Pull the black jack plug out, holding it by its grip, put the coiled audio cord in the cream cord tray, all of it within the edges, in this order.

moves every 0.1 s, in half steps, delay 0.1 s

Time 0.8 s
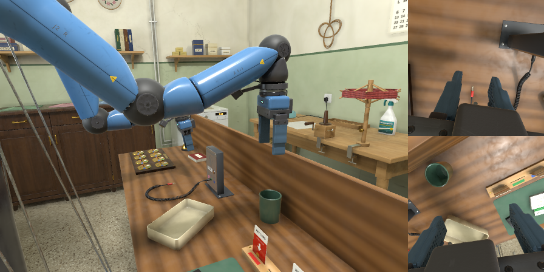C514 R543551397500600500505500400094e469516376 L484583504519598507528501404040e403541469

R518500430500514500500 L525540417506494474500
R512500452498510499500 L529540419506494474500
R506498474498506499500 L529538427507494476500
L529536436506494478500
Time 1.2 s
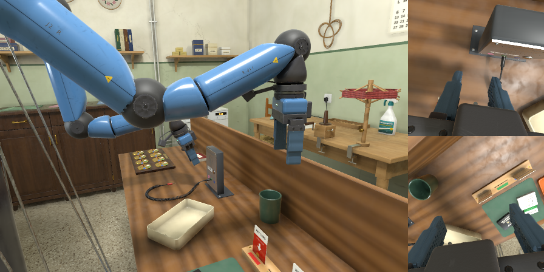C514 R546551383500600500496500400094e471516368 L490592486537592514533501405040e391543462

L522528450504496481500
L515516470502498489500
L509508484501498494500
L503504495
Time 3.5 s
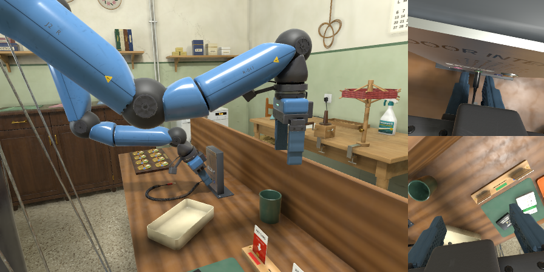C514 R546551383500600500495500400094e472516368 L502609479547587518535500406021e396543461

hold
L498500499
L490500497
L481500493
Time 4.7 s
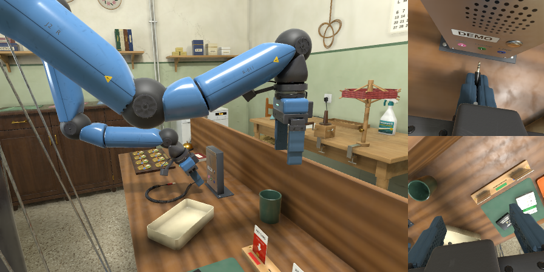C514 R546551383500600500495500400094e472516368 L494610476547587518535500406006e388543460

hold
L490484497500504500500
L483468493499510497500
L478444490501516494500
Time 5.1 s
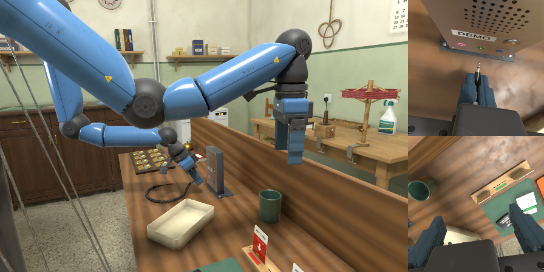C514 R546551383500600500495500400094e472516368 L493607475548586517533500406007e388543460

L480420486502520492500
L490404482502524492500
L502396480502528492500
L507394481501528491500
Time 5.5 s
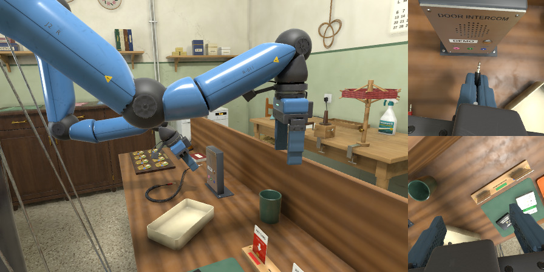C514 R546551383500600500495500400094e472516368 L490589472555583509517500401006e379543460

L509394480502528489500
L508394479500528488500
L506392478498528487500
L506392478498528487500
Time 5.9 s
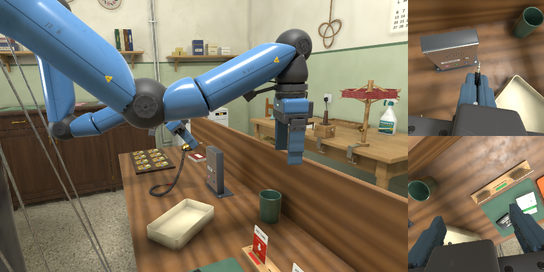C514 R546551383500600500495500400094e472516368 L492566467562578497496500400006e379543460

L505392475499528486500
L505392475497530485500
L504392474496530484500
L504392474493530484500
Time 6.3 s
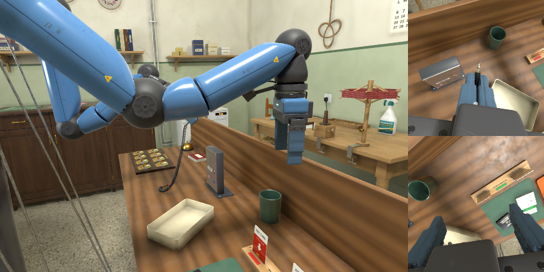C514 R546551383500600500495500400094e472516368 L492542462568571482474500404006e385544460

L502392473493530484500
L500392472491532483500
L500392472490532485500
L500394472490530485500
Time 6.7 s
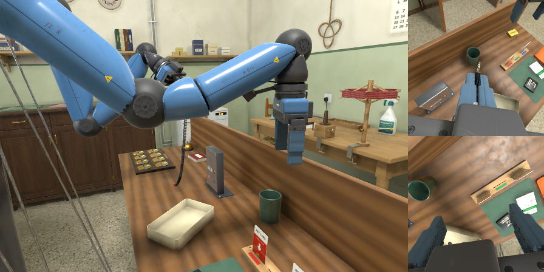C514 R546551383500600500495500400094e472516368 L492518456570561462452500412006e398542464

L498398471491530488500
L496410467492528490500
L494424459492524493500
L492440454492520493500
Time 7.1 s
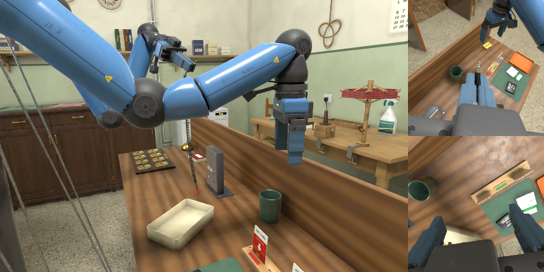C514 R546551383500600500495500400094e472516368 L492497449564552444434500425006e416537470

L491454448494518494500
L489468447496516495500
L490480450497514498500
L491488455498514499500
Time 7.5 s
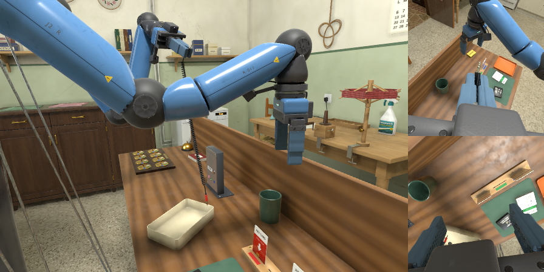C514 R546551383500600500495500400094e472516368 L490488438558548434425500434006e424534470

L492494458498512499500
L493496464498510499500
L493498468498508499500
L493500473500506500500
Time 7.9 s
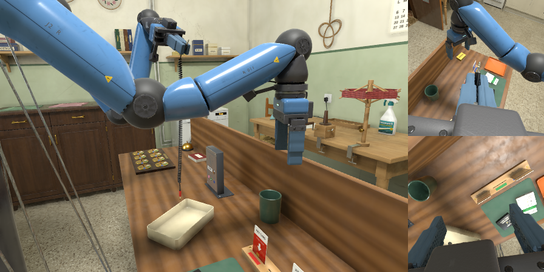C514 R546551383500600500495500400094e472516368 L489487429553546429420500440006e426533467

L493500477500506500500
L497498482500506500500
L499500486500504500500
L498500492
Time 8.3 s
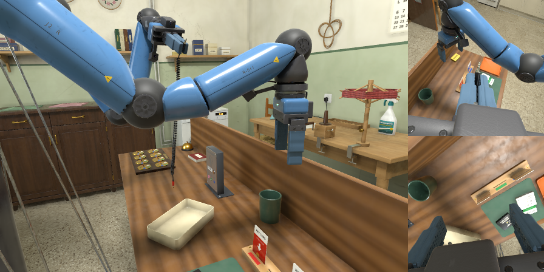C514 R546551383500600500495500400094e472516368 L488487424550546427417500444006e427533465

hold
hold
hold
hold
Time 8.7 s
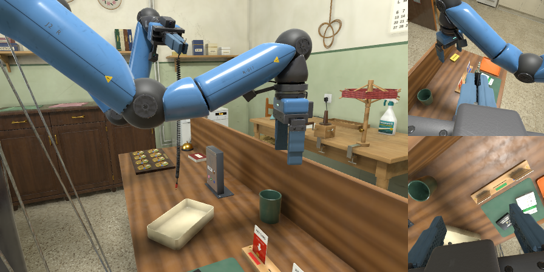C514 R546551383500600500495500400094e472516368 L487487424549546426417500444006e427533464

hold
hold
hold
hold
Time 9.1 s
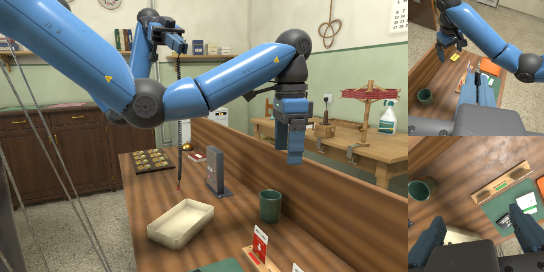C514 R546551383500600500495500400094e472516368 L487487424549546427417500444006e427533464

hold
hold
hold
hold
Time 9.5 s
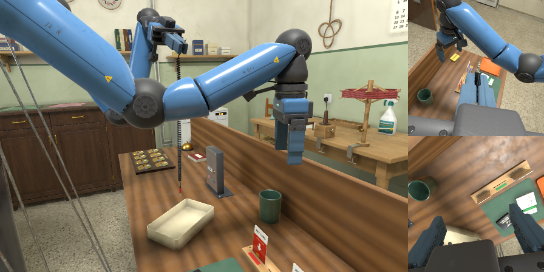C514 R546551383500600500495500400094e472516368 L487487424549546427417500444006e427533464

hold
hold
hold
hold
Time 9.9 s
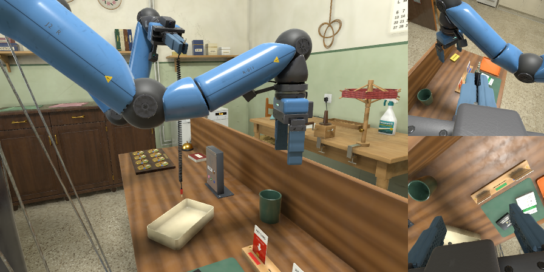C514 R546551383500600500495500400094e472516368 L487487424549546427417500444006e427533464

hold
hold
hold
hold
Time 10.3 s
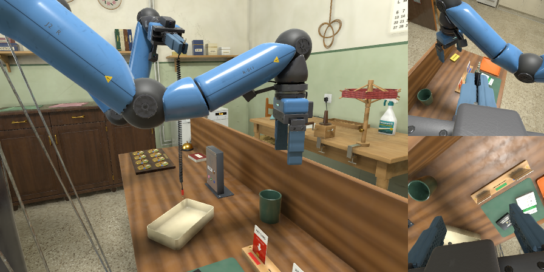C514 R546551383500600500495500400094e472516368 L487487424549546427417500444006e427533464

hold
hold
hold
hold
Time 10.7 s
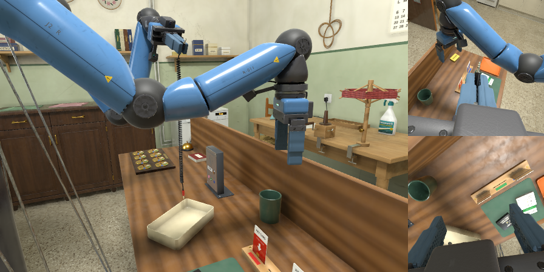C514 R546551383500600500495500400094e472516368 L487487424549546427417500444006e427533464

hold
hold
hold
hold
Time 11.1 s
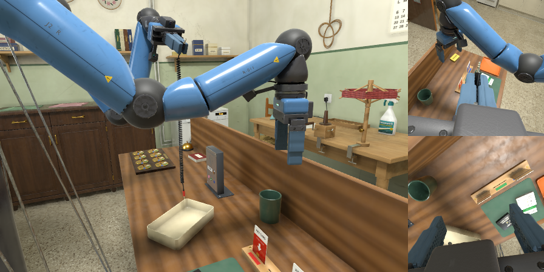C514 R546551383500600500495500400094e472516368 L487487424549546427417500444006e427533464

hold
hold
hold
hold
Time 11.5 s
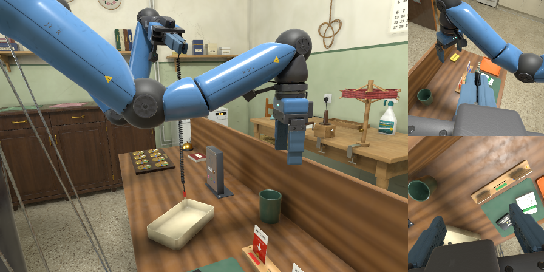C514 R546551383500600500495500400094e472516368 L487487424549546427417500444006e427533464

hold
hold
hold
hold
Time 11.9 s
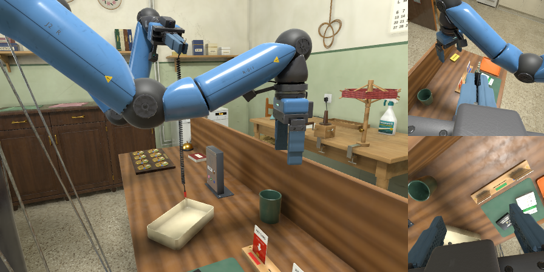C514 R546551383500600500495500400094e472516368 L487487424549546427417500444006e427533464

hold
hold
hold
hold
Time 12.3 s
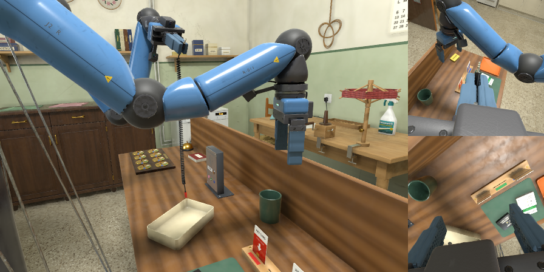C514 R546551383500600500495500400094e472516368 L487487424549546427417500444006e427533464

hold
hold
hold
hold
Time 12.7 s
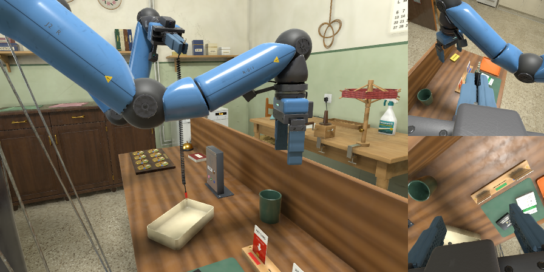C514 R546551383500600500495500400094e472516368 L487487424549546427417500444006e427533464

hold
hold
hold
L497514501502504501500
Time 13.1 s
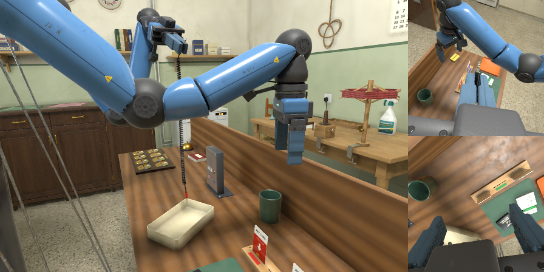C514 R546551383500600500495500400094e472516368 L487487424549546427417500444006e427533464

L494534499502510501500
L484554495503516502500
L470566487505520503500
L452560474507520504500
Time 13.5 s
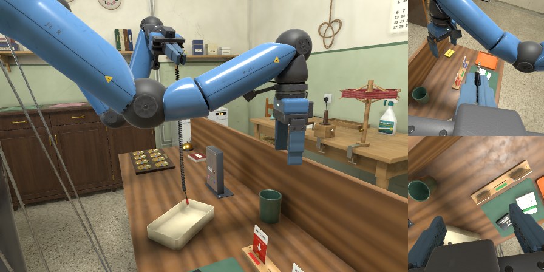C514 R546551383500600500495500400094e472516368 L485496423542549423412500452006e421535464

L437550461507520504500
L433546456508520502500
L436548455508520502500
L442554457508518502500
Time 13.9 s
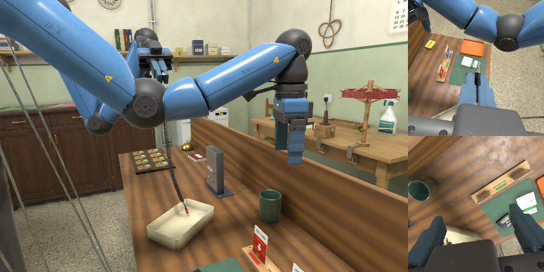C514 R546551383500600500495500400094e472516368 L472508415529554421406500466006e409540461

L448560458510516503500
L454562459510514503500
L462564459510512503500
L468568456510510503500
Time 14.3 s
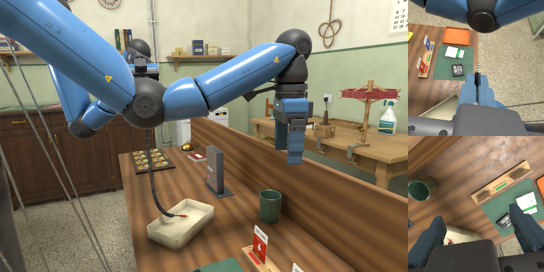C514 R546551383500600500495500400094e472516368 L461521405519560422403500477006e396543459

L476570454511508502500
L496570456512506503500
L516568461512506503500
L539564469513504501500
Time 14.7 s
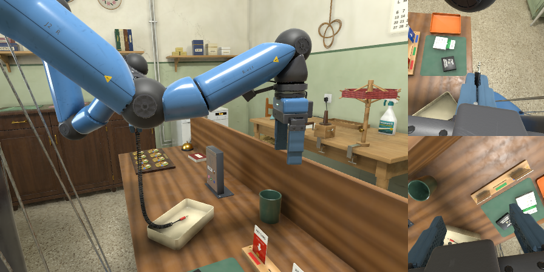C514 R546551383500600500495500400094e472516368 L458537395512567427401500483006e388543459

L558560481513502501500
L565556496515500502500
L566554511515498502500
L563552528515498502500
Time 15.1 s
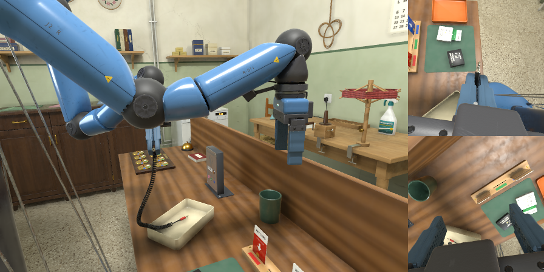C514 R546551383500600500495500400094e472516368 L470550392510574434401500485006e396543456

L558552539515500502500
L556552547517500503500
L553554548518498501500
L551554548518498501500
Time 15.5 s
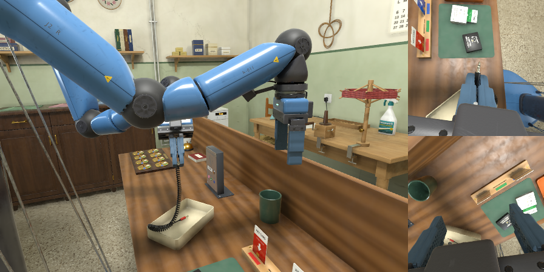C514 R546551383500600500495500400094e472516368 L483562401508582443401499484006e405541454

L547556551518500501500
L543558553518500501500
L539560553517500503500
L527558557515500502500
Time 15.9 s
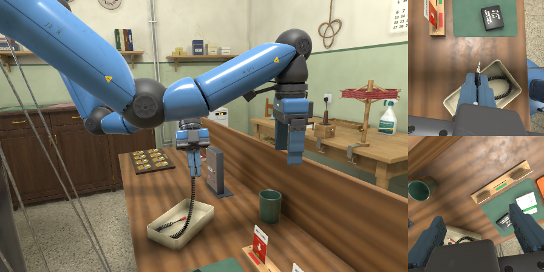C514 R546551383500600500495500400094e472516368 L494575412507589454401500484006e412539454

L511560560515500502500
L491560559513502501500
L472558555513504501500
L456558544513504501500
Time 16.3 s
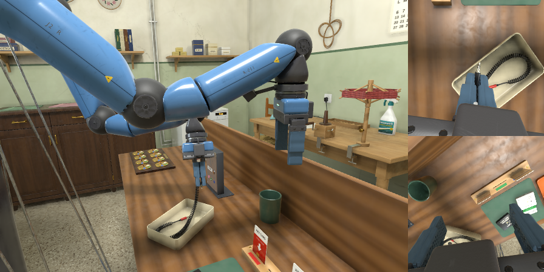C514 R547551383500600500495500400094e472516368 L494589425505593463401499486006e413539456

L447560531513502501500
L446564510513504501500
L451564489513506501500
L461562472511506502500
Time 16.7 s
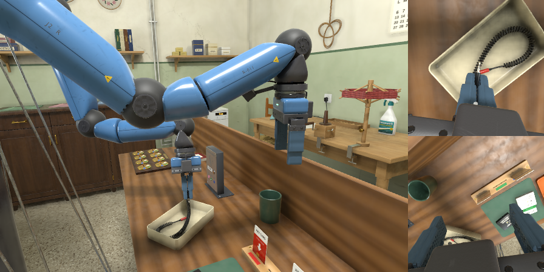C514 R546551383500600500495500400094e472516368 L483603430503596473401500489006e404541457

L474554461509506501500
L486546461509504501500
L493536464507504500500
L497524473505504499500
